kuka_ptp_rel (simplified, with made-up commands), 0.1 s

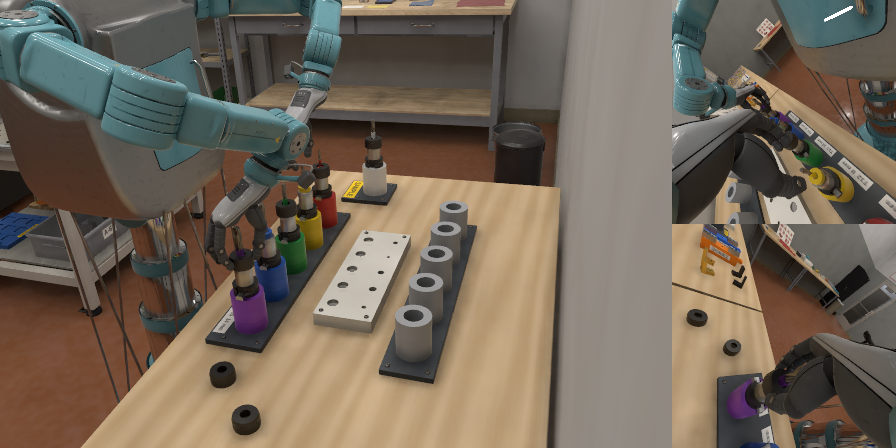R joints 84 26 -113 101 97 -98 -150, 324 -194 155, 0 0 -100, -71 -71 0, 33, tips 16 23 124, 24 71 125, 6 71 125. L joints 86 48 -103 120 97 -45 -33, 324 93 222, 0 1 -100, 13 99 1, 52, tips 15 -14 124, 24 -80 125, 6 -80 125. Torso joints 477. Base. Camera 805 -1008 702, -31 83 -47, 95 32 -6

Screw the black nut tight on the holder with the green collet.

R: GRIP(18.6)
L: PTP_REL {A1 -0.87, A2 -0.12, A3 0.19, A4 2.75, A5 -10.89, A6 -0.10, A7 15.72}
L: GRIP(51.7)
